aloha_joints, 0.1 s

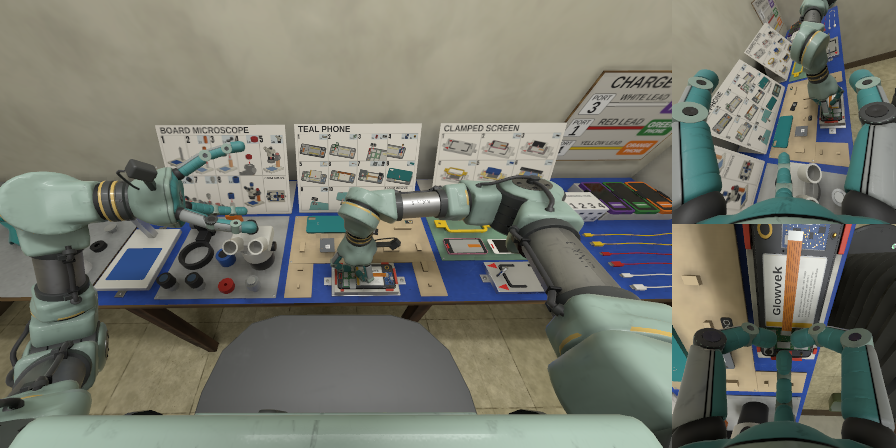R joints 79 22 -96 112 -135 102 86, 412 -51 52, 0 0 -100, -89 45 0, 18, tips 0 -17 132, 14 8 133, -15 9 132. L joints 26 41 10 133 -106 91 -129, 404 169 331, 36 -90 -26, -92 -38 3, 142, tips 0 82 147, 71 -41 147, -71 -41 147. Torso joints 331. Base. Head 0 49. Camera 103 1 599, 66 0 -75, 0 -100 0
[0.451, 0.717, 0.180, 2.329, -1.848, 1.588, -2.246, 1.00, 0.000, 0.082, 0.147, 0.071, -0.041, 0.147, -0.071, -0.041, 0.147, 1.381, 0.391, -1.672, 1.957, -2.361, 1.784, 1.498, 0.13, 0.000, -0.017, 0.132, 0.014, 0.008, 0.133, -0.015, 0.009, 0.132, 0.331, 0.000, 0.000, 0.000, -0.002, 0.850]

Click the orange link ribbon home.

[0.451, 0.717, 0.180, 2.329, -1.848, 1.588, -2.246, 1.00, 0.000, 0.082, 0.147, 0.071, -0.041, 0.147, -0.071, -0.041, 0.147, 1.377, 0.390, -1.670, 1.956, -2.365, 1.787, 1.513, 0.14, 0.000, -0.018, 0.132, 0.016, 0.009, 0.133, -0.016, 0.009, 0.132, 0.331, 0.000, 0.000, 0.000, -0.004, 0.848]
